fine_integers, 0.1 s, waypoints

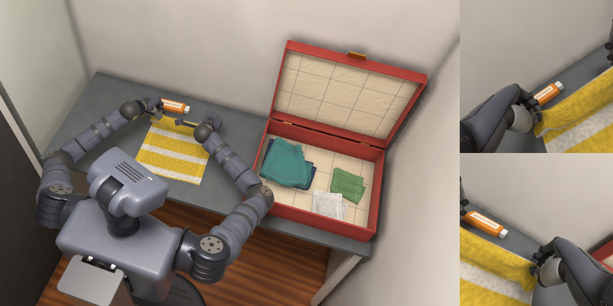R 677 -7 75, 22 12 -97, 98 -1 22, 1, tips 18 42 123, 23 59 126, 5 57 125, -13 52 122, -27 53 109. L 679 203 71, 21 -12 -97, -98 1 -21, 0, tips 16 -45 121, 21 -60 125, 3 -57 124, -12 -54 122, -28 -56 109. Base. Camera -316 -332 1484, 54 12 -83, 31 -95 7
67668,-713,7485,21516,21625,3669,114,1758,4177,12250,2253,5857,12582,473,5724,12539,-1300,5153,12166,-2715,5346,10888,67912,20288,7065,-21373,21795,-3623,0,1645,-4485,12137,2082,-6020,12538,334,-5682,12420,-1233,-5355,12163,-2789,-5569,10943,0,0,0

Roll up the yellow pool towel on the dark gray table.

67229,-723,7410,21397,21514,3925,0,1891,6751,10949,2027,4036,11819,443,4853,12081,-1300,5143,12166,-2795,5440,10889,67397,20290,6944,-21245,21682,-3888,0,1884,-6686,10979,2015,-4284,11798,422,-5044,12121,-1235,-5439,12165,-2779,-5659,10945,18,0,3
